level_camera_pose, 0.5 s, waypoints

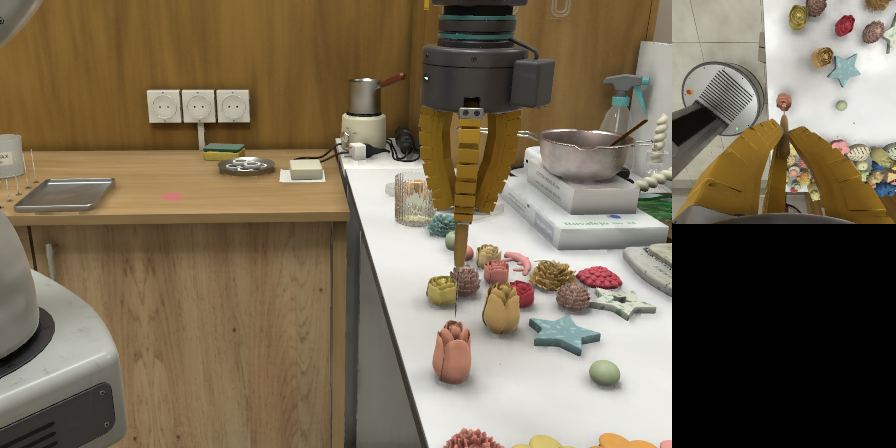R 118 182 558, 0 100 0, 95 0 32, 9. Camera 360, 0 33 94, 100 -1 0
R529546389500600500595500532009

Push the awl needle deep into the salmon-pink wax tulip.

R529547389500600500595500532007
